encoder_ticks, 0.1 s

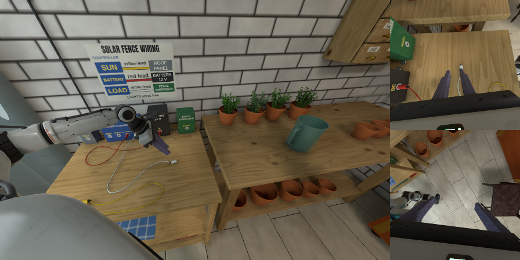R joints 115 -12 81 100 64 99 89, 340 -489 1122, 0 0 -100, 0 -100 0, 128. L joints 16 79 -24 104 90 -61 -27, 465 390 882, 35 -31 -89, -67 -75 0, 29. Torso joints 371. Base. Head 30 38. Camera 145 43 1353, 69 39 -61, 50 -87 0
3351,1906,2973,3183,2773,3173,3058,128,2233,2949,1779,3233,3075,1356,1739,29,371,0,0,2048,2388,2477

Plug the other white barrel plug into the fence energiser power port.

3351,1906,2973,3183,2773,3173,3058,128,2249,2908,1762,3244,3041,1340,1731,29,371,0,0,2048,2386,2477
